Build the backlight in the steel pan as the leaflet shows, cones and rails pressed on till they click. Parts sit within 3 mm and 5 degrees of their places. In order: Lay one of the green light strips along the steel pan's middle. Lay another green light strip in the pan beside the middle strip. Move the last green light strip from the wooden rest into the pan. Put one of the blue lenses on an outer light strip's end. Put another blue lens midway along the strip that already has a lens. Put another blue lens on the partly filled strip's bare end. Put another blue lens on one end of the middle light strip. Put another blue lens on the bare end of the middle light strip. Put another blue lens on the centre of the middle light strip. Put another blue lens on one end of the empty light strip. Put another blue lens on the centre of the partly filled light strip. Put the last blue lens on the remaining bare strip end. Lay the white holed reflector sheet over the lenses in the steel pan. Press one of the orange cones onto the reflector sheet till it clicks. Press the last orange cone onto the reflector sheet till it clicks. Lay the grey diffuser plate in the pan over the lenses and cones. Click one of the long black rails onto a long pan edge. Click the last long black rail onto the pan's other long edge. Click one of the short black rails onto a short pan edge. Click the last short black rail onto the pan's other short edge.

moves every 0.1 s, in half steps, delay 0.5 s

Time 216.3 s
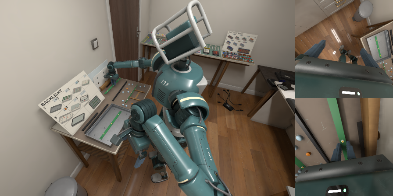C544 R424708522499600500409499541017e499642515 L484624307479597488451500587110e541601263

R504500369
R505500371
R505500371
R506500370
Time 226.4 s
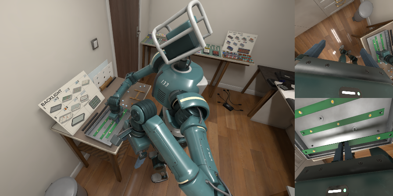C544 R451707400501600500541500591007e474657470 L484624307479597488451500587110e541601263

hold
R500514500
R499528502
R502532501
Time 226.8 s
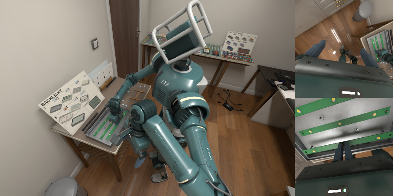C544 R451708400500600500542500591007e475657470 L484624307479597488451500587110e541601263

R500530500
R500522500
R500516500
hold
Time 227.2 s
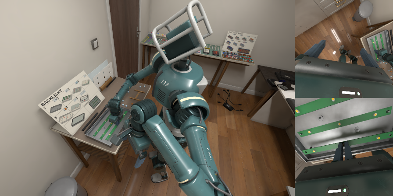C544 R451712400500600500542500591007e475658470 L484624307479597488451500587110e541601263

hold
R500502500501500498523
hold
hold
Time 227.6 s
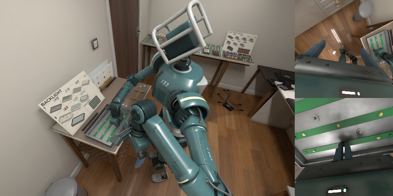C544 R451716400500600500542500591007e477660470 L484624307479597488451500587110e541601263

hold
hold
hold
R500496500
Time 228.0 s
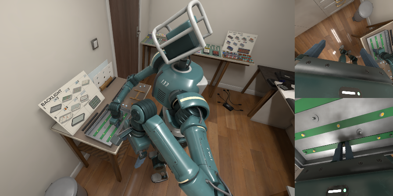C544 R451716400501600500542500591023e477660469 L484625307479597488451500587110e541601263

R500472500
R502444505
R512434533e491478538
R526442570e503476572
R536466598
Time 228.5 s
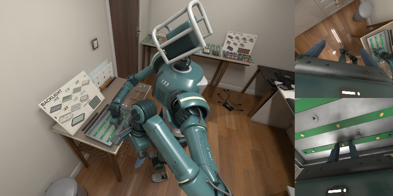C544 R451716400501600500542499591030e477660470 L484624307479597488451500587110e541601263

R544488614
R547500620
R545502619
R546502622
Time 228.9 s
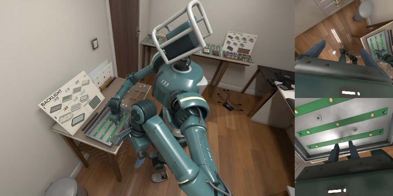C544 R454703407501600500542500591030e476656478 L484625307479597488451500587110e541601263

R547500620
R547500620
R545500621502500501500
R545500619
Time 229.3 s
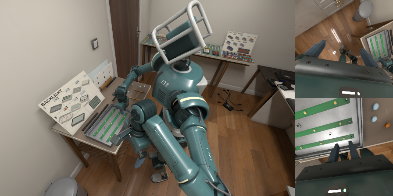C544 R463702429501600500541500591030e489650503 L484624307479597488451500587110e541601263

R547500620
R546500622
R545500619
R548500623e556384498
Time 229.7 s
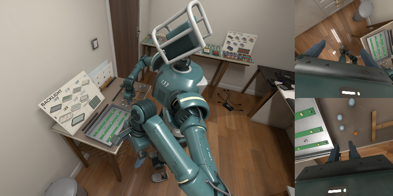C544 R474702455500600500541500591030e507632524 L484624307479597488451500587110e541601263

R547500620501500498500e544400489
R547500620e533414484
R546502617e523430483
R543508611
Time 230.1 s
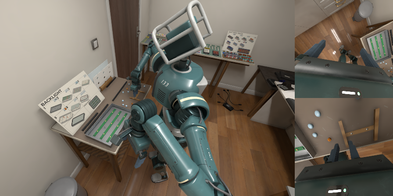C544 R485702481500600501541500591030e523602531 L484624307479597488451500587110e541601263

R539518598
R525534563
R510542528
R503534506
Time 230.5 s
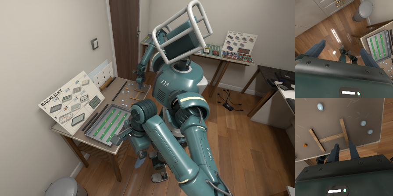C544 R496701507500600501542499591030e531583528 L484624307479597488451500587110e541601263

R502518501
R500508500
R498504499
hold
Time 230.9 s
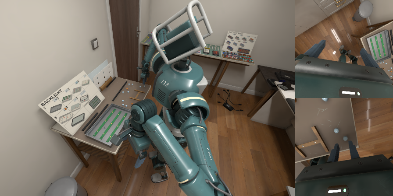C544 R503707524500600501542499591030e529584528 L484624307479597488451500587110e541601263

hold
hold
R501510498
R501520498
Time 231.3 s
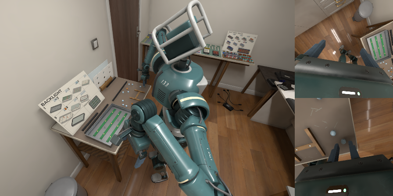C544 R503710525500600501542499591030e528586529 L484624307479597488451500587110e541601263

R500524500
R499522502499500502500
R500518500
R500512500
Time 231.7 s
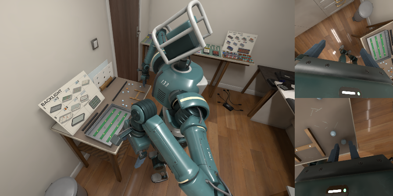C544 R503712524500600501542499591030e528587529 L484624307479597488451500587110e541601263

hold
hold
hold
R500500500500500500483
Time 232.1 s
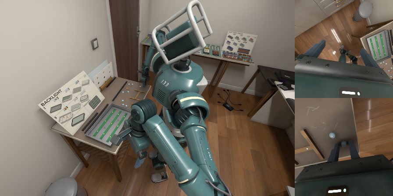C544 R503716525499600501542500591030e527591530 L484624307479597488451500587110e541601263

hold
hold
hold
hold
hold
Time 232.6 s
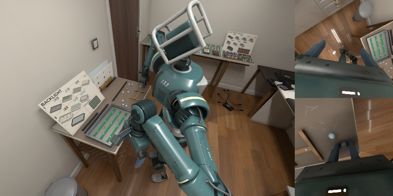C544 R503717525499600501542500591024e527592530 L484624307479597488451500587110e541601263

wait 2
R500468500
R497438496
R487426468
R475434437
R463460408
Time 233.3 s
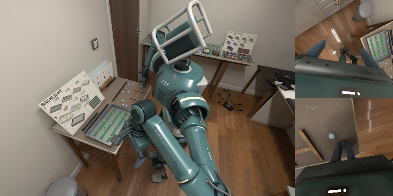C544 R503717525499600501542500591016e527592530 L484624307479597488451500587110e541601263

R455488388
R451500379
R453502380
R451502379
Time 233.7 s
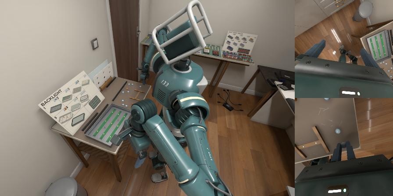C544 R500703518499600501542499591016e530580527 L484624307479597488451500587110e541601263

R453500380
R453500380
R454500378
R455502381e420632446
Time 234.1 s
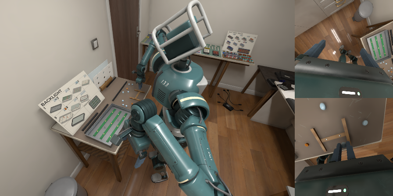C544 R489701492500600501541499591016e526594530 L484624307479597488451500587110e541601263

R454500378e413618429
R453500375
R455502376500500500500
R456502382
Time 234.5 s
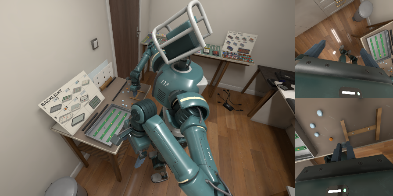C544 R478701466500600500541500591016e513623528 L484624307479597488451500587110e541601263

R461502393
R474516425
R486532459
R495528484
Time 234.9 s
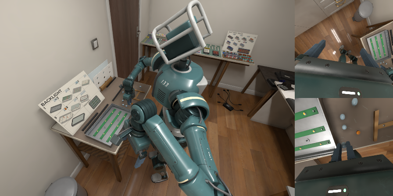C544 R466702437500600501542499591016e494646509 L484624307479597488451500587110e541601263

R500518496
R501508498
R500504500
hold
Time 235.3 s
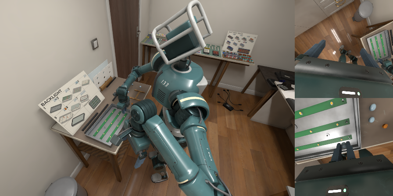C544 R461706423500600501542499591016e485655493 L484624307479597488451500587110e541601263

hold
hold
R500514500
R500528500
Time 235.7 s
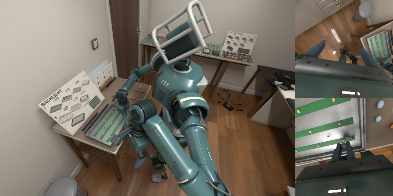C544 R461708423500600500541499591016e485656493 L484624307479597488451500587110e541601263

R500530500
R500526500
R500522500
R500516500
hold
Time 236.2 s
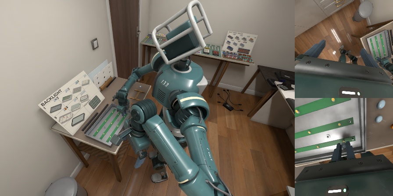C544 R461712423500600501541499591016e486657492 L484624307479597488451500587110e541601263

R500502500
hold
hold
R500500500500500500514
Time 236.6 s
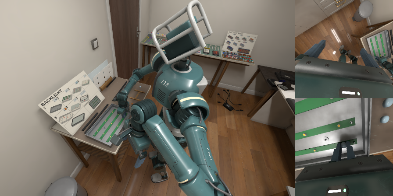C544 R461716423500600501541499591016e487658492 L484624307479597488451500587110e541601263

hold
hold
hold
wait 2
R500484500e493490505
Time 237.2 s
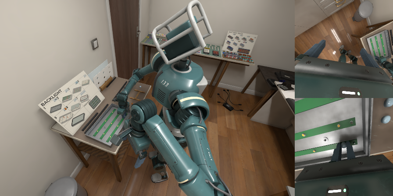C544 R461716423500600500541499591020e487658492 L484624307479597488451500587110e541601263

R500456500
R505438521
R515438553
R523454585
R530480609
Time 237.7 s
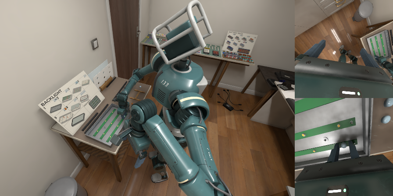C544 R461715423500600500541500591030e487657492 L484624307479597488451500587110e541601263

R535498618
R535500623
R534500620
R535500623
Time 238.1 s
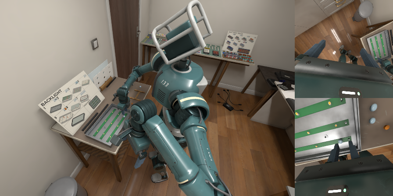C544 R464702433500600500541500591030e490650503 L484625307479597488451500587110e541601263

R535500623
R535500623
R535500623
R534500620
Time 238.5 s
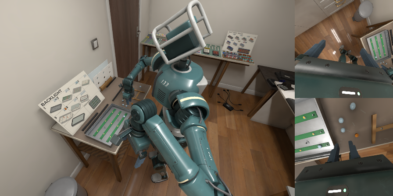C544 R472702459500600500541500591030e507632523 L484624307479597488451500587110e541601263

R536500621e548408496
R536500623e541424490
R533504617e524442488
R532514605
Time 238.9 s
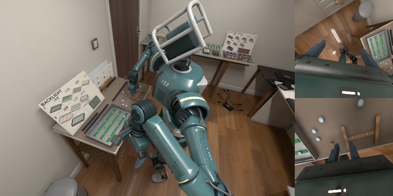C544 R479701482500600500541500591030e521605531 L484624307479597488451500587110e541601263

R524526583
R513540543
R503540515
R501526503
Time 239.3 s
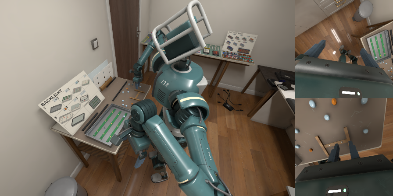C544 R487701508499600500542500591030e529587529 L484624307479597488451500587110e541601263

R500512500
hold
R500502500
hold
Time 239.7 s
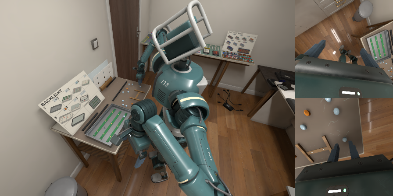C544 R492708522499600500542500591030e528589529 L484624307479597488451500587110e541601263

hold
hold
R501512498
R501522498
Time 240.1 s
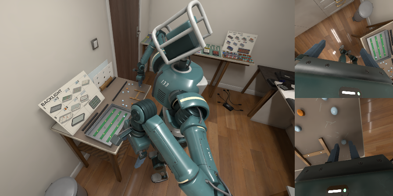C544 R492710523499600501542500591030e528590530 L484624307479597488451500587110e541601263

R500524500
R500522500
R501518498
R500512500
R500506500498500499500
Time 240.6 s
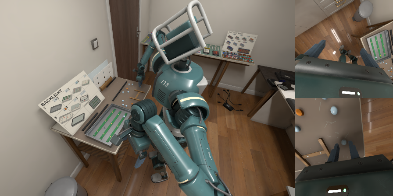C544 R492713523499600501542500591030e527593530 L484624307479597488451500587110e541601263

hold
hold
R500498500500500500483
hold
